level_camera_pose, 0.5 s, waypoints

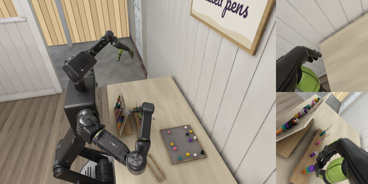R -12 880 826, 0 100 0, -18 0 98, 12, tips 15 33 124, 24 60 125, 6 59 125, -10 42 56, -22 41 51. L -132 688 1325, 0 100 0, -95 0 -30, 96, tips 15 12 123, 21 -106 124, 4 -106 125, -13 -107 122, -28 -104 102. Base. Camera 1035, -3 62 79, 100 5 0
R497720456500600500482500598012t500500500i500500500m500500500r500500500l500500500 L467672581500600500405500470096t500500500i500500500m500500500r500500500l500500500 B500500500

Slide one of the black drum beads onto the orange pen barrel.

R497724456500600500482500598000t501508497i499496499m500498499l501500501
